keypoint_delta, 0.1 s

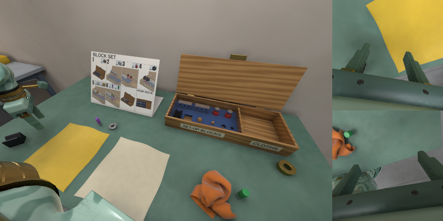R 352 239 -10, 0 100 0, 90 0 -43, 110. L -520 368 332, 0 100 -2, 59 -1 -81, 65. Base. Head 26 43. Camera 1346, 0 68 73, 100 0 0

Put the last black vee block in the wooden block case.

R500500500 L451499490497501494500500507 B500500500 E499500
